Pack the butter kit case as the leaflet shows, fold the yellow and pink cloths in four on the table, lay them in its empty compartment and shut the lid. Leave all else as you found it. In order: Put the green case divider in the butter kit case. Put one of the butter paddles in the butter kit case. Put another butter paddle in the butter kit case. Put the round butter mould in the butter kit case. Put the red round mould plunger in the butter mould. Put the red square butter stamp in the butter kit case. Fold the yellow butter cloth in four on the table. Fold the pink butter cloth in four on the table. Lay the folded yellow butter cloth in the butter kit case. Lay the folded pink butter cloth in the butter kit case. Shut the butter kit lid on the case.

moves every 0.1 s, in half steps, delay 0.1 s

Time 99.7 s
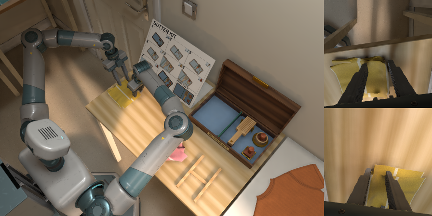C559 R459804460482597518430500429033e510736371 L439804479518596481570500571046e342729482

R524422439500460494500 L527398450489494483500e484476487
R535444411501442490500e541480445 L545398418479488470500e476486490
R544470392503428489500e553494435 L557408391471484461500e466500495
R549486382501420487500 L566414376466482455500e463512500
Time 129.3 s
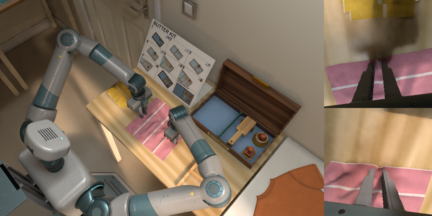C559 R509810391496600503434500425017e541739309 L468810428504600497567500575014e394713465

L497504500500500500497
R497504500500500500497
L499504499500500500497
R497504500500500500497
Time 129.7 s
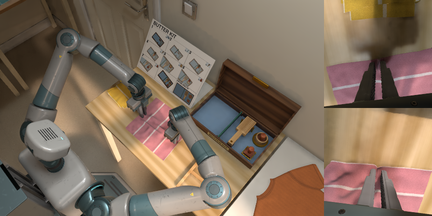C559 R509810391496600504434500425012e541739309 L468810428504600497567499575008e394713465

L499504499499500501497
R499504499500500500497
hold
R499504499499500501497 L497504500
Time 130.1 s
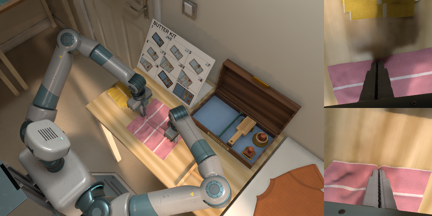C559 R509810391496600504434500425002e541739309 L468810428504600497566500575002e394713465

hold
hold
hold
hold
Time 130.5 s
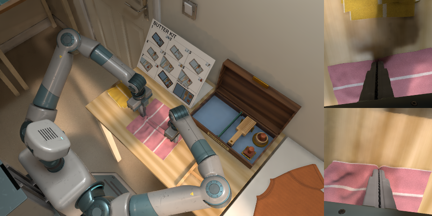C559 R509810391496600503434500425001e541739309 L468810428504600497566500575002e394713465

hold
hold
R499488499500500500540
R499474499500500500540
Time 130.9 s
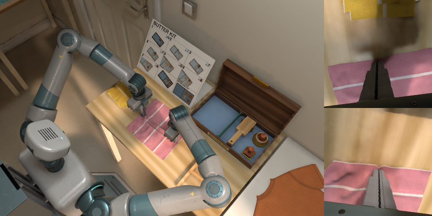C559 R509810391496600503434500425001e541739309 L468810428504600497566500575002e394713465

R499472499500500500538
R497480500
R497492500
hold
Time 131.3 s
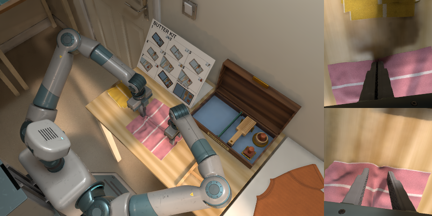C559 R509807391496600503434500425042e541738309 L468810428504600497566500575002e394713465

hold
hold
hold
R496508501
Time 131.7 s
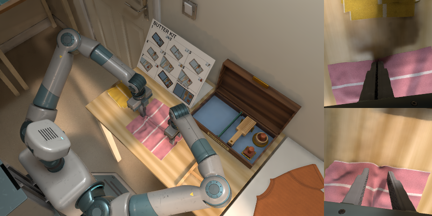C559 R509807391496600503434500425042e540738309 L468810428504600497566500575002e394713465

R496518501
R496524501
R499520501e501506504
R499512501
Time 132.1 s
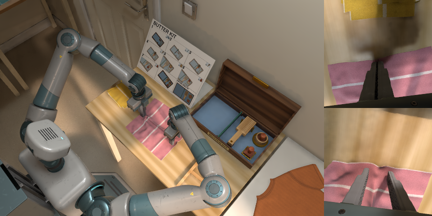C559 R509809391496600503434500425042e541739309 L468810428504600497566500575002e394713465

hold
hold
hold
R497504500500502500497
